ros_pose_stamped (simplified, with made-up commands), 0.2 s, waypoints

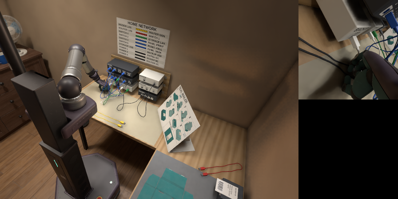R 561 208 -3, -14 -8 -99, 46 -89 1, 2, tips 17 34 106, 18 60 108, 6 43 74, -10 40 66, -21 39 59. Base. Camera -411 -650 997, 71 29 -64, 45 -89 9
pose: {position: {x: 0.5615, y: 0.2075, z: -0.0025}, orientation: {x: 0.968, y: 0.235, z: -0.080, w: 0.024}}
gripper: {position: 0.0022}
thumb: {thumb_x: 0.0173, thumb_y: 0.0343, thumb_z: 0.1064}
index: {index_x: 0.0183, index_y: 0.0600, index_z: 0.1080}
middle: {middle_x: 0.0061, middle_y: 0.0430, middle_z: 0.0736}
ring: {ring_x: -0.0098, ring_y: 0.0403, ring_z: 0.0661}
little: {little_x: -0.0210, little_y: 0.0391, little_z: 0.0594}
base: {forward: 0.0000, left: 0.0000, turn_left: 0.000}

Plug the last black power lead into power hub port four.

pose: {position: {x: 0.5608, y: 0.2079, z: -0.0034}, orientation: {x: 0.968, y: 0.236, z: -0.082, w: 0.022}}
gripper: {position: 0.0000}
thumb: {thumb_x: 0.0173, thumb_y: 0.0358, thumb_z: 0.1064}
index: {index_x: 0.0183, index_y: 0.0549, index_z: 0.1080}
middle: {middle_x: 0.0061, middle_y: 0.0431, middle_z: 0.0739}
ring: {ring_x: -0.0099, ring_y: 0.0400, ring_z: 0.0657}
little: {little_x: -0.0216, little_y: 0.0391, little_z: 0.0594}
